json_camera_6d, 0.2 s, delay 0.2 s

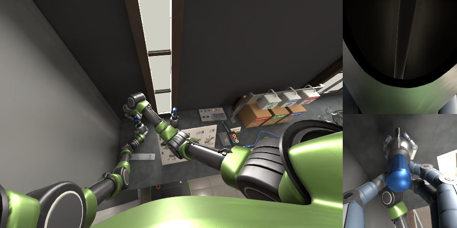R -263 38 834, 1 55 83, 99 9 -7, 16, tips 0 -20 143, 12 19 146, -12 8 143. L -263 119 1027, 0 -69 72, 100 1 1, 37, tips 0 29 143, 12 -25 144, -12 -26 144. Base. Camera 974, 0 -55 -84
{"right": {"position": [-0.263, 0.038, 0.834], "rotation": [0.115, -0.827, 0.550, 0.993, 0.091, -0.071], "gripper": 0.016, "thumb": [0.000, -0.020, 0.143], "index": [0.012, 0.019, 0.146], "middle": [-0.012, 0.008, 0.143]}, "left": {"position": [-0.263, 0.119, 1.027], "rotation": [0.009, -0.724, -0.690, 1.000, 0.005, 0.008], "gripper": 0.037, "thumb": [0.000, 0.029, 0.143], "index": [0.012, -0.025, 0.144], "middle": [-0.012, -0.026, 0.144]}, "base": [0.000, 0.000, 0.000]}

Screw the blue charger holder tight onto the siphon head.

{"right": {"position": [-0.264, 0.035, 0.833], "rotation": [0.537, -0.704, 0.464, 0.843, 0.449, -0.294], "gripper": 0.000, "thumb": [0.000, -0.010, 0.141], "index": [0.012, 0.004, 0.140], "middle": [-0.012, 0.007, 0.142]}, "left": {"position": [-0.263, 0.124, 1.029], "rotation": [0.001, -0.725, -0.688, 1.000, -0.006, 0.008], "gripper": 0.022, "thumb": [0.000, 0.005, 0.135], "index": [0.012, -0.015, 0.143], "middle": [-0.012, -0.006, 0.139]}, "base": [0.000, 0.000, 0.000]}
